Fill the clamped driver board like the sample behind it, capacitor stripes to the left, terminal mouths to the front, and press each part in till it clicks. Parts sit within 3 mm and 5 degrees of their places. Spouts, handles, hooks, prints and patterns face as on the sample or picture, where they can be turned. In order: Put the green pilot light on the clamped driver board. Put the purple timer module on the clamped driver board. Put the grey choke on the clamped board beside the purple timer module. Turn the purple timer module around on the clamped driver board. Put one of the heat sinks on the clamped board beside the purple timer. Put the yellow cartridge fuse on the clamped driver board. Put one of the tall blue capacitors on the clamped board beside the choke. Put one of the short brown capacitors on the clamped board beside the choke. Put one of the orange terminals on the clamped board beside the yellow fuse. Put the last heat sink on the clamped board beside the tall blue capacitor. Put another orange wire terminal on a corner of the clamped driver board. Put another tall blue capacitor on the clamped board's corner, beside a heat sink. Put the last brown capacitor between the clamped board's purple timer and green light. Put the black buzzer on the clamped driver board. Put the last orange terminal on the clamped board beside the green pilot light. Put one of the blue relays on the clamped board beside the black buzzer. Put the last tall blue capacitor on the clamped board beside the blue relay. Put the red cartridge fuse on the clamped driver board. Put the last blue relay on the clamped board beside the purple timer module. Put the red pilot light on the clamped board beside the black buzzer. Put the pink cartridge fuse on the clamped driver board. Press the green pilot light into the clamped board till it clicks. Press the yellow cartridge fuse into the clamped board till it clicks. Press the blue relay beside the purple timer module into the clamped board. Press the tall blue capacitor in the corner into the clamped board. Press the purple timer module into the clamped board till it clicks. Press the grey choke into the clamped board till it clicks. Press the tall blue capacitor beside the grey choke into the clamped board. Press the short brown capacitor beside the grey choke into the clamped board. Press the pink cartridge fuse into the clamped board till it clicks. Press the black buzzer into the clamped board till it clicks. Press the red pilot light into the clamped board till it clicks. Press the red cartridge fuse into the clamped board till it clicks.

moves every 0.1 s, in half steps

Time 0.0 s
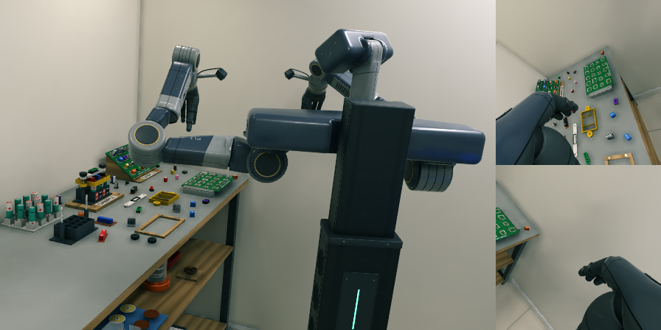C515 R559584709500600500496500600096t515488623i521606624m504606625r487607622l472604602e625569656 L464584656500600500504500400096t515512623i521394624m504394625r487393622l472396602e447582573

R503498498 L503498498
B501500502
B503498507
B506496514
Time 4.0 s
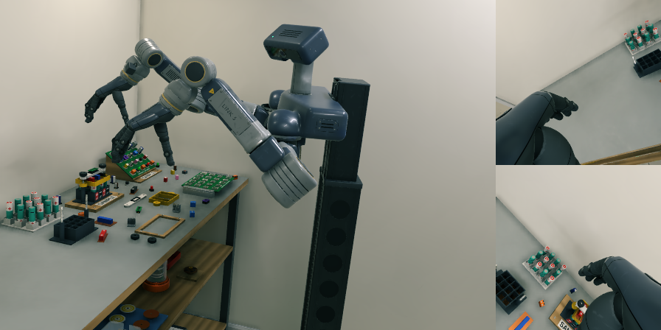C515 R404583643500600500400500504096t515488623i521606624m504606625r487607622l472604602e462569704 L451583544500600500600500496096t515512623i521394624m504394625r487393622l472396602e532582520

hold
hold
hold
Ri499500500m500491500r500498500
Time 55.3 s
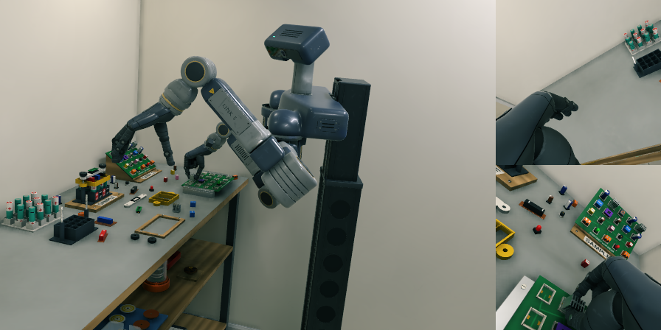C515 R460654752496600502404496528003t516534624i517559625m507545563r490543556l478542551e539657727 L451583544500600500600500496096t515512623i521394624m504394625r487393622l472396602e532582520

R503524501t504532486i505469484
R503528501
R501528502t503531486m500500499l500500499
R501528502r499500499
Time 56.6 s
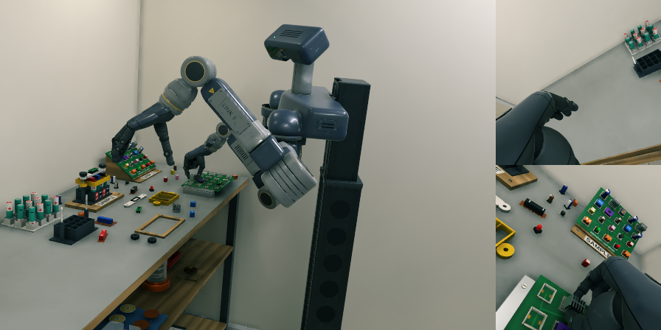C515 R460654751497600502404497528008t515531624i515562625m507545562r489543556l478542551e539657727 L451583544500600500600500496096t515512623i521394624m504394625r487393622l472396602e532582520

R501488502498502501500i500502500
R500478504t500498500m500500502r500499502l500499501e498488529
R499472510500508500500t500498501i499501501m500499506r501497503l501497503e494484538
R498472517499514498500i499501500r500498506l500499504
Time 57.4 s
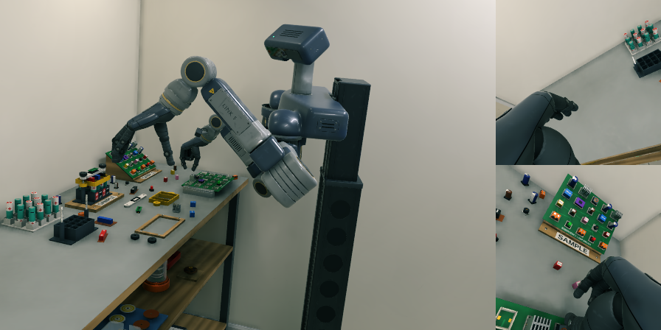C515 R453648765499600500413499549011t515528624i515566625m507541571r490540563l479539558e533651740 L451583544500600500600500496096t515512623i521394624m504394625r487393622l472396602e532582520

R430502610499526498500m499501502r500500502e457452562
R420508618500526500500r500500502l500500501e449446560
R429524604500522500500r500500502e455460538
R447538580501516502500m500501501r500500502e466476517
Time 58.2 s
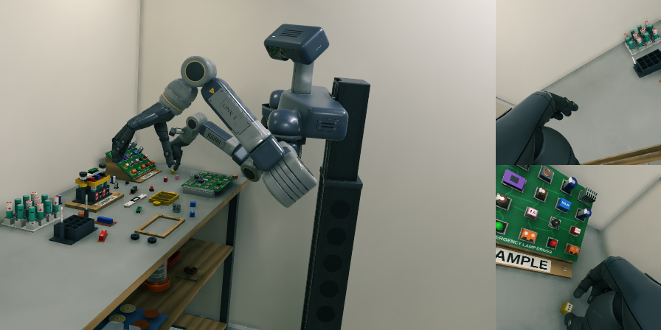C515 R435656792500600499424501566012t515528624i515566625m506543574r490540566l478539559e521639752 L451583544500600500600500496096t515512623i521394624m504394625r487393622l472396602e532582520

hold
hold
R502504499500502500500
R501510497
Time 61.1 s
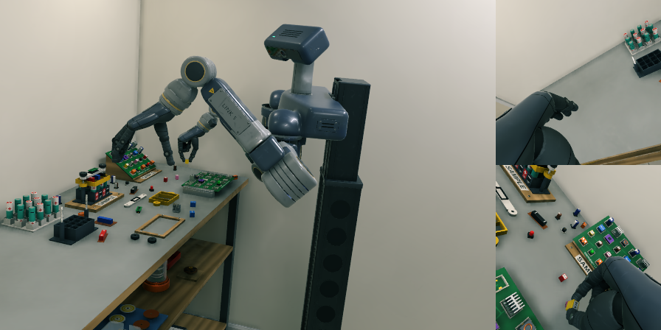C515 R453641766500600501402500480001t515535624i516558625m506544566r490540558l479540553e532640753 L450583544500600500600500496096t515512623i521394624m504394625r487393622l472396602e532582520

R554500425499424498500t502510497m500500497l500501498e525496507
R556500426499424498500e536482518
R556500426499424498500m500501498r500501499l500501499e542468529
R555504427497424499500e536468526
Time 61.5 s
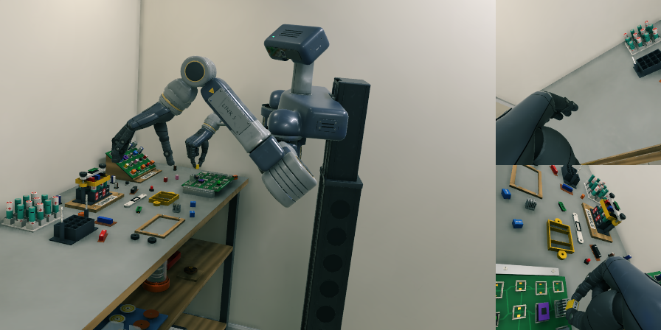C515 R464641750500600501428501430002t515534624i516558625m506545563r490541557l478541551e539637756 L450583544500600500600500496096t515512623i521394624m504394625r487393622l472396602e532582520

R550510431497426499500e527468523
R541530444497438499500r499502499e528474516
R531548459497452499500e523492503
R521544476499472498500e512506493
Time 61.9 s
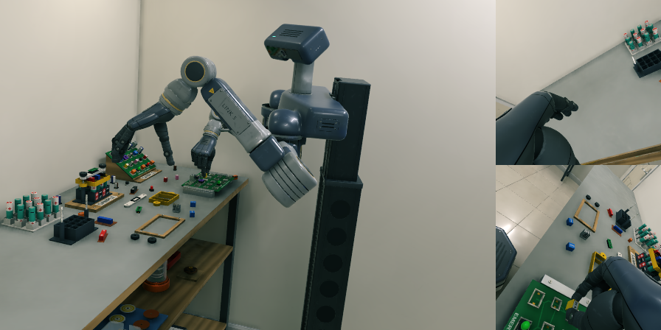C515 R473647737499600501468500405002t515534624i516558625m506545563r490543556l478542551e545632759 L450583544500600500600500496096t515512623i521394624m504394625r487393622l472396602e532582520

R510530490499488498500e505510493
R505514497
R503504501
hold
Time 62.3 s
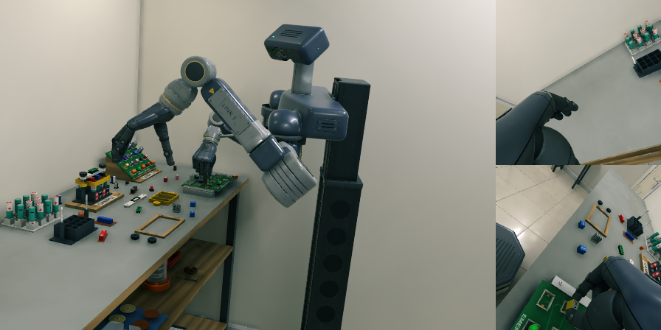C515 R474651736500600500473500404002t515534624i516558625m506545563r490543556l478542551e546634758 L450583544500600500600500496096t515512623i521394624m504394625r487393622l472396602e532582520

hold
R503502501501504502500
R505504501502508503500
R504504500
R503506501
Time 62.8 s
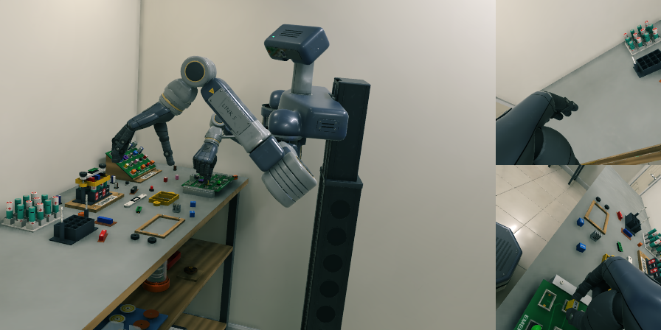C515 R475652736499600501469501405002t515534624i516558625m506545563r490543556l478542551e547635757 L451583544500600500600500496096t515512623i521394624m504394625r487393622l472396602e532582520

R503508501
R503508501
hold
hold
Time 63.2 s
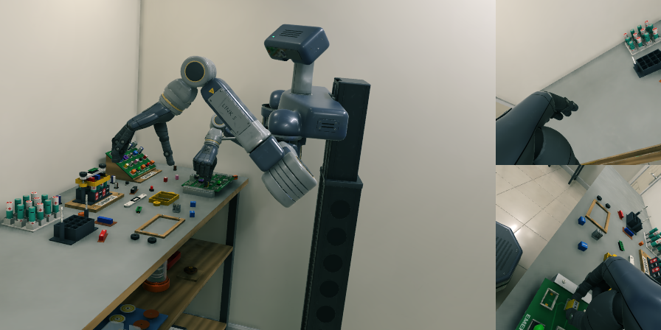C515 R475654736499600501469501405002t515534624i516558625m506545563r490543556l478542551e548636756 L450583544500600500600500496096t515512623i521394624m504394625r487393622l472396602e532582520

hold
R500498500t501505499i501495499
Rt500499500i500499500
Rt500498500i500501500
R503498501t500497500i500502500
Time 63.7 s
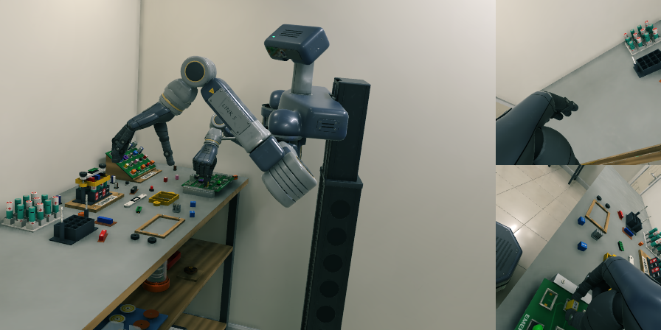C515 R475653736499600501469501405004t515532624i516559626m506545563r490543556l478542551e547636756 L450583544500600500600500496096t515512623i521394624m504394625r487393622l472396602e532582520

Rt500497500i499504500
R503496501t500495500i499506500m500500502r500499502l500499501
R497488499500502500500i499506500m500498506r501496503l500500503
R488482500501506502500m500499504r500499505l500499504
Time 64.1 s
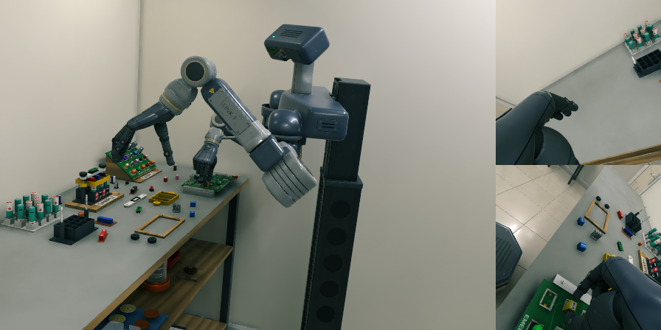C515 R475652736499600501469501405012t515528624i515565626m507544565r490541558l478541552e547635757 L451583544500600500600500496096t515512623i521394624m504394625r487393622l472396602e532582520

R464486505500516504500m500499506r500499503l501497504
R435492508500528504500m500500505r500501505l501498505
R404498510502538503500m500500505e451490515
R381500511503546505500r500501503e440484516
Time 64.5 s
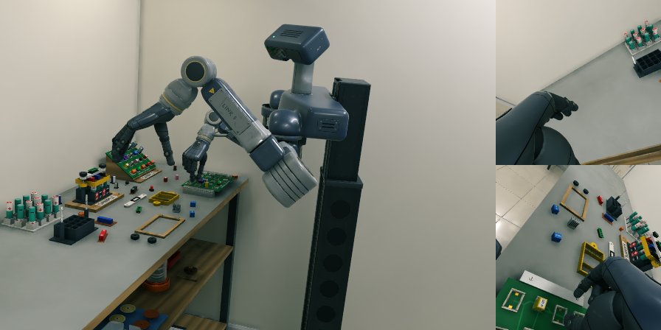C515 R461650737497600502451500413013t515527624i515567626m507543572r490541563l478539558e540633759 L451583544500600500600500496096t515512623i521394624m504394625r487393622l472396602e532582520

R372500510504550507500m500500502r500500502l500500501e431484512
R370500511507550508500e423484508
R368498512507550508500r500499501e420480505
R368498512507550508500r500499501e414474499
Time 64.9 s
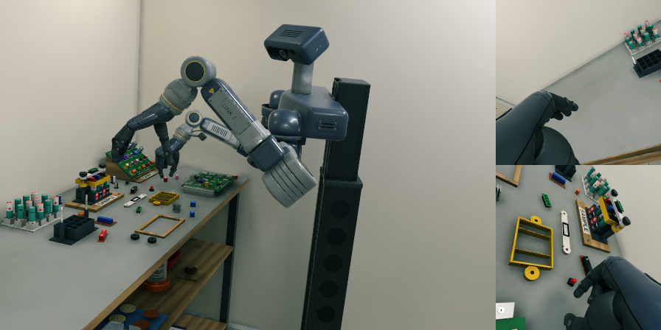C515 R432650740495600507423501436013t515527624i515567626m507543574r490541565l478539559e523629761 L450583544500600500600500496096t515512623i521394624m504394625r487393622l472396602e532582520

R367498510508550507500e408470493
R365498511508550507500e403466485
R368500512507550505500e398460476
R374500511507550505500e399456466
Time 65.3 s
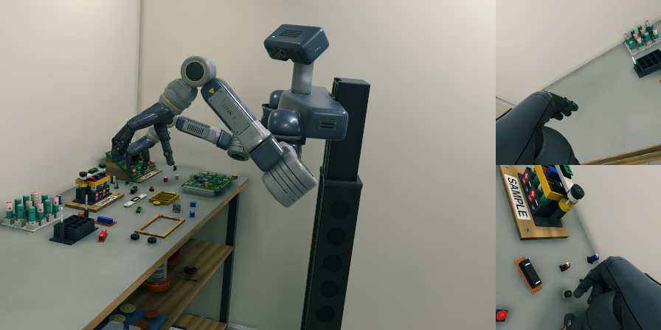C515 R403650742497599514405501468013t515527624i515567626m507543574r490540566l478539559e502621758 L450583544500600500600500496096t515512623i521394624m504394625r487393622l472396602e532582520

R394500508507544505500
R419504508506534503500
R453512507506520503500
R480518505504510502500
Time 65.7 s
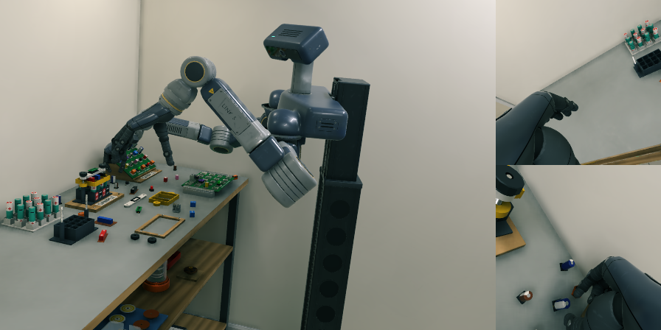C515 R385652743499598518400501493013t515527624i515567626m507543574r490540566l478539559e487615750 L450584544500600500600500496096t515512623i521394624m504394625r487393622l472396602e532582520

hold
R501504502
hold
hold
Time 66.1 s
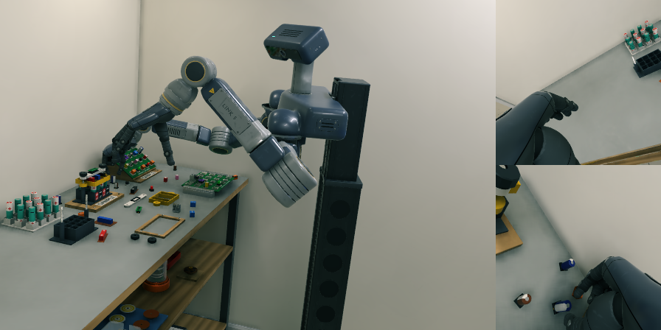C515 R384654744499598519400500495013t515527624i515567626m507543574r490540566l478539559e486615750 L451583544500600500600500496096t515512623i521394624m504394625r487393622l472396602e532582520

R502506499
R501514497501498502500
R501520497
R503520501
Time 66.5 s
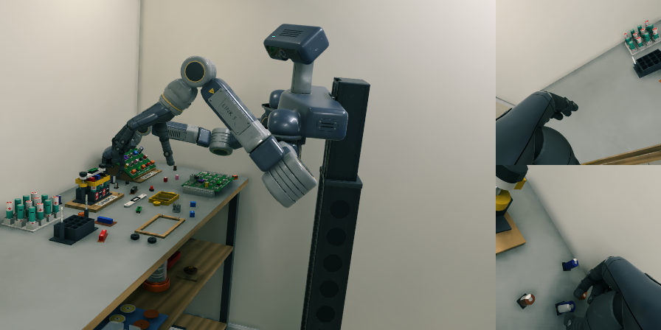C515 R384656743498598519400499494013t515527624i515567626m507543574r490540566l478539559e487617749 L450583544500600500600500496096t515512623i521394624m504394625r487393622l472396602e532582520

R503516501
R501510502
R501506502
R503502501
